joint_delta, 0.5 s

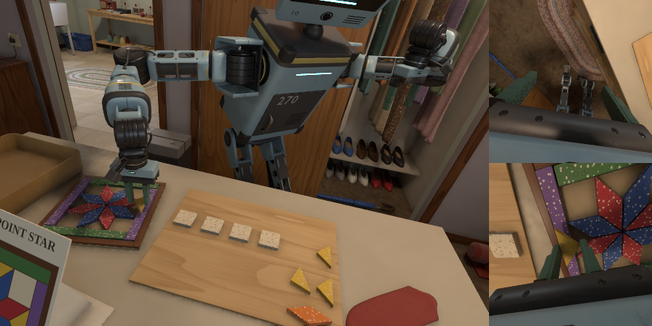R joints 121 118 -111 107 -97 75 23, 220 -636 836, 0 0 -100, -53 -85 0, 32. L joints 121 36 -65 114 107 -113 83, 406 149 1112, 0 0 -100, 0 -100 0, 110. Torso joints 417. Base. Camera 859 -741 1362, -69 49 -53, 52 85 11

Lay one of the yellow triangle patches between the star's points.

R495511495478501492465499 L501500501500501499500500 B500500500
